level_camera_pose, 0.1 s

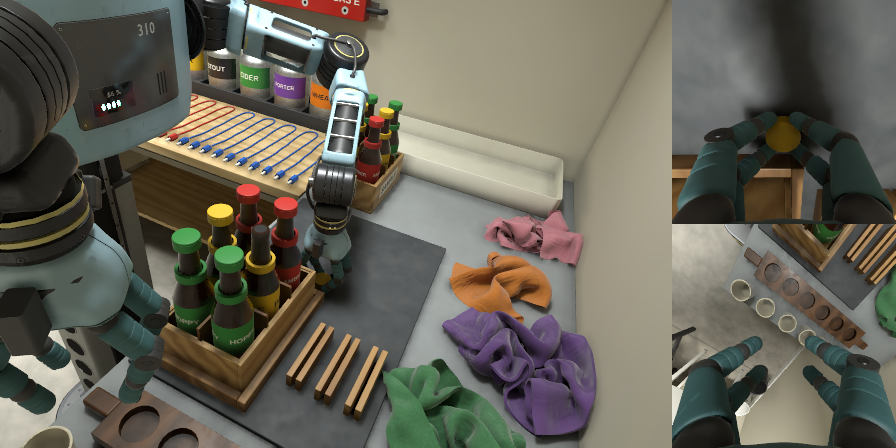R -155 297 190, 0 100 0, 98 0 19, 43, tips 18 -30 131, 19 29 131, -19 29 131, -19 -29 131. L 38 579 605, 0 100 0, 90 0 -45, 11, tips 19 13 130, 19 -15 131, -19 -15 130, -19 14 130. Base. Camera 608, 6 59 81, 99 -11 0
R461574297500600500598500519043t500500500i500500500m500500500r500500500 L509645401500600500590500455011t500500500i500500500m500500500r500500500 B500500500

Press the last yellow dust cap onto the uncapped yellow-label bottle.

L509634401500600500590500455000t499488495i500519492m500518492r500483492
